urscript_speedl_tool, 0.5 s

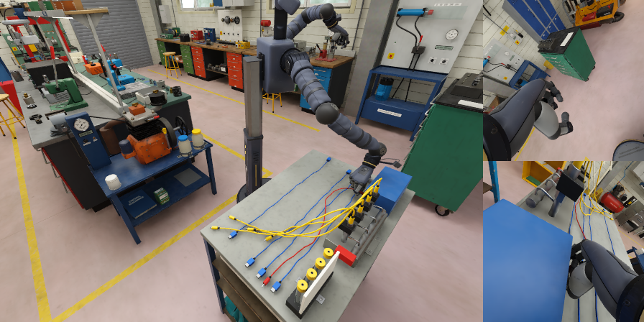R 541 781 774, 5 100 -8, -82 -1 -57, 0, tips 15 41 104, 18 62 108, 6 32 85, -10 43 56, -22 41 51. L 565 260 1447, 0 100 0, -98 0 -19, 13, tips 17 -27 106, 17 -67 107, 6 -43 74, -10 -40 66, -21 -39 60. Base. Camera 807, -3 59 81, 100 4 0

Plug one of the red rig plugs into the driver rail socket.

speedl(in_tool([0.007, -0.002, -0.003, 0.00, 0.00, 0.00]), a=5) # right
rq_move(255) # right
set_thumb([0.000, 0.000, 0.000]) # right
set_index([0.000, 0.000, 0.000]) # right
set_middle([0.000, 0.000, 0.000]) # right
set_ring([0.000, 0.000, 0.000]) # right
set_little([0.000, 0.000, 0.000]) # right
speedl(in_tool([0.009, -0.006, 0.002, -0.01, -0.01, 0.00]), a=5) # left
rq_move(220) # left
set_thumb([0.000, 0.000, 0.000]) # left
set_index([0.000, 0.000, 0.000]) # left
set_middle([0.000, 0.000, 0.000]) # left
set_ring([0.000, 0.000, 0.000]) # left
set_little([0.000, 0.000, 0.000]) # left
set_base([0.000, 0.000, 0.000])
